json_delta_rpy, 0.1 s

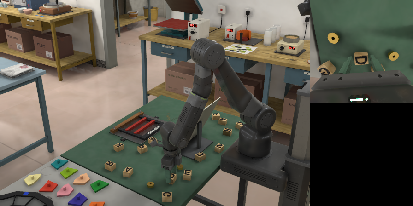R 304 325 28, 0 0 -100, 19 -98 0, 54. Base. Camera -433 1418 1024, 54 -72 -43, -81 -59 -2

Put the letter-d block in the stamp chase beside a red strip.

{"arm": {"grip": 0.27}}
